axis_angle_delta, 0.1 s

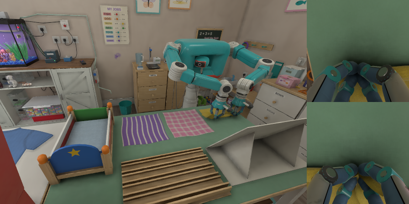R 478 -91 16, 0 1 -100, -71 -70 0, 5, tips 0 -10 124, 10 0 124, 0 9 124, -10 0 124. L 480 57 17, 1 0 -100, 70 -72 0, 1, tips 0 7 124, 9 0 125, 0 -7 125, -6 0 123. Base. Camera 1100 -691 546, -84 23 -50, 25 97 3

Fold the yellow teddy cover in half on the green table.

right position: -0.1 -0.3 0.0; gripper: 0.0; thumb: 0.0 1.9 -1.2; index: -2.7 0.0 -1.9; middle: 0.0 -2.5 -1.8; ring: 2.8 0.0 -1.9
left position: 0.0 0.2 0.0; rotation: -0.29 -0.93 0.21 0.1; gripper: 0.0; thumb: 0.0 -1.9 -1.2; index: -2.7 0.0 -2.0; middle: 0.0 2.8 -2.1; ring: 2.3 0.0 -1.7
